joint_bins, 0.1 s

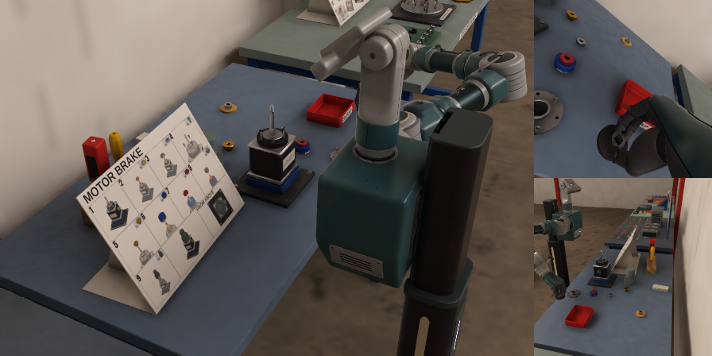R joints 75 117 -91 88 119 -43 -36, 294 -649 845, 1 0 -100, 100 -9 1, 16, tips 16 32 124, 24 64 125, 6 61 125, -10 43 56, -22 42 51. Torso joints 579. Base. Camera -279 973 1803, 40 -71 -57, -88 -48 -2

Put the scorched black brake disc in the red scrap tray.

128 128 128 128 128 128 128 2 128 128 128 128 128 128 128 128 128 128 128 128 128 128 128 128 128 127 128
